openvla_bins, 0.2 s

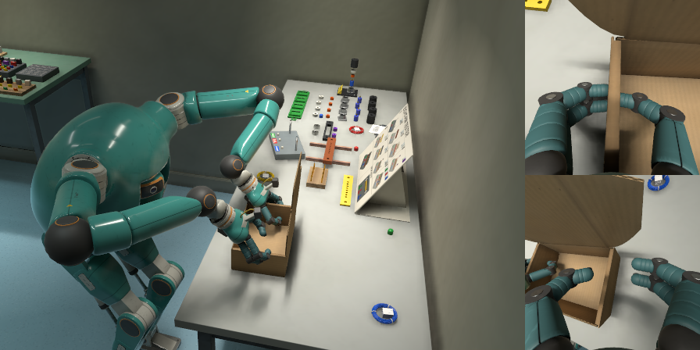R 9 180 1250, 64 51 57, 5 72 -70, 48, tips 0 -33 130, 12 32 130, -12 32 131. L 60 140 1513, 64 70 31, -16 52 -84, 4, tips 0 11 128, 12 -10 129, -12 -11 129. Base. Camera 943, 3 -85 -53

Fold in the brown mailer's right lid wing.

134 121 110 141 126 108 96 128 128 128 128 128 128 128 128 128 128 128 128 128 128 128 0 128 128 128 128 128 128 128 128 128 128 128 128
